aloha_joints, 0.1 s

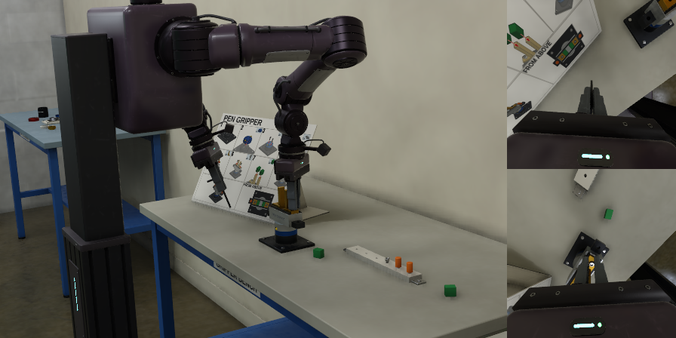R joints 91 22 -117 108 -64 -7 48, 379 -64 115, 0 0 -100, -80 -60 0, 9. L joints 79 85 -120 133 -36 -25 -100, 321 235 110, 25 -23 -94, -65 -76 1, 5. Torso joints 828. Base. Camera -551 -1636 621, 45 86 -22, 88 -47 -5
[1.382, 1.476, -2.094, 2.322, -0.629, -0.440, -1.742, 0.04, 1.586, 0.384, -2.040, 1.886, -1.123, -0.129, 0.829, 0.08, 0.828, 0.000, 0.000, 0.000]

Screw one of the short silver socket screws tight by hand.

[1.382, 1.476, -2.094, 2.323, -0.629, -0.440, -1.742, 0.00, 1.580, 0.388, -2.035, 1.886, -1.129, -0.132, 0.862, 0.00, 0.828, 0.000, 0.000, 0.000]
